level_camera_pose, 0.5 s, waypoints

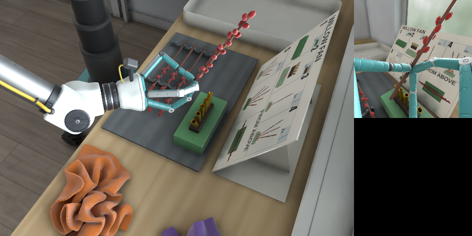R 50 578 520, 96 10 28, 21 40 -89, 2, tips 0 -10 165, 4 3 168, -5 3 167. Camera 788, -2 81 58, 100 2 0
R513645380596510528521540411002t500500500i500500500m500500500

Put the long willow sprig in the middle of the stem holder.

R514644382588495548548509413000t500503499i496496497m505497496
